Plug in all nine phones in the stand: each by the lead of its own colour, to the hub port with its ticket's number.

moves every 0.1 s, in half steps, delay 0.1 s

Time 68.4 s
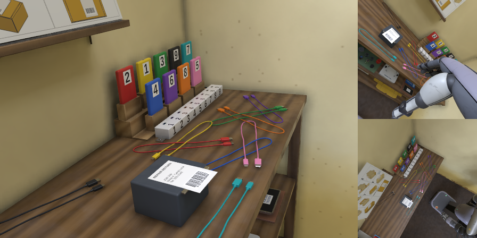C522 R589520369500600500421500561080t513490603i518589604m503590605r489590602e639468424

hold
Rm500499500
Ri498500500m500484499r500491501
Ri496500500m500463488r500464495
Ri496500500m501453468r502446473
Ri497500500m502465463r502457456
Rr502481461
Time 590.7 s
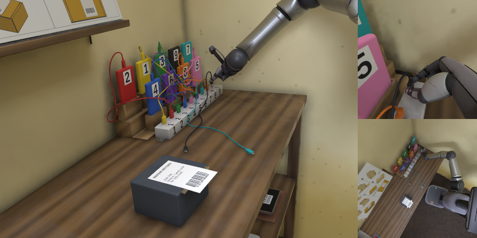C522 R526589563435565538552502585004t512528604i513553605m506538553r492536547e598514512

R500504498
R500504498
R500504498
R500506498
R500506498
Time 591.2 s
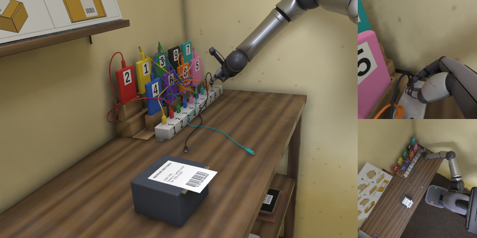C522 R526590563434565538552502585004t513528604i513553605m506538553r492536547e597514512

R500506498
R500504500498500500500t500509497i501490497
Rt501511496i502488496
Rt500513496i502486496
R500502498t501515495i503485495
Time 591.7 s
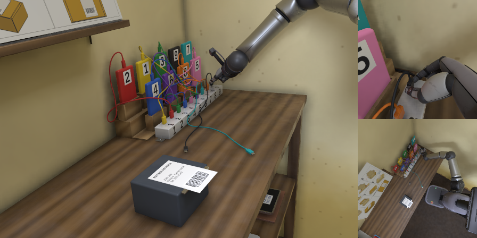C522 R526591563434565538552503585003t514529604i513552605m506538553r492536547e597514512

Rt501516494i503483494
R500502498502500500500t502525489i504475488
R500502498t503530485i505470484
R500504498504498498500t503530484i505470483
R500508496506498496500
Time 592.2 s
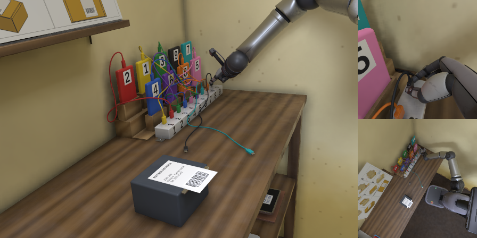C522 R526591563434565538552502585002t513529604i514551605m506538553r492536547e597515512

R500510496506498496500
R498514496506500496500
hold
hold
R498512498
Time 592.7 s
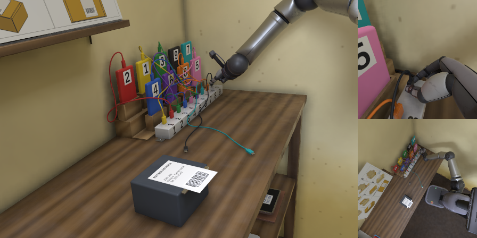C522 R526592563435564541551497586002t515531603i513552605m506538553r492536547e595515511

hold
Rt501528485
hold
Rt500526487i506470485
R498508498493498490500t499524489i505473487
R496504500487496479500t499521491i505475489
R496502500484494471500t498520491i504476489
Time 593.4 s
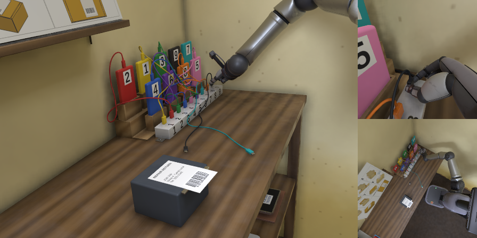C522 R526592563435565541551497586002t515531603i513552605m506538553r492536547e595515511

R494500502482494467500t499519492i504477490
R496502502482496465500i504478491
R496502500482496467500t499518493i504479491
R498504500485496477500
R498504498491498487500
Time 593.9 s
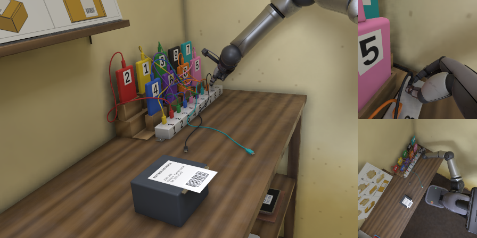C522 R526592563450581531548497588002t513530604i513552605m506538553r492536547e592511510

hold
Ri503480492
hold
hold
R500508498t501526488i505473487
R500510498t502529485i506470483
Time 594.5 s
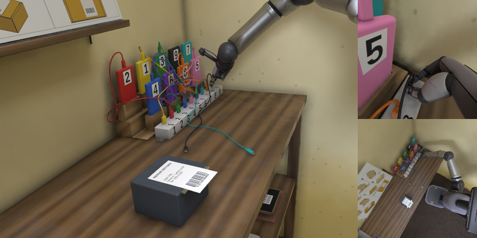C522 R526592563454584527547497588003t513529604i513552605m506538553r492536547e591511509

R500512498t502530485i506469483
R500512498498500498500
R500514500494500498500
R498514500490500499500
R500516500494500502500
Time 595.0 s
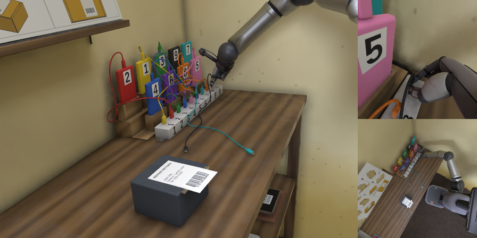C522 R526592563454585527547498588002t512529604i514551605m506538553r492536547e591511509

R500516498500500504500
R500516496506500498500
R496514494509500490500
R496514496506500492500
R498514496
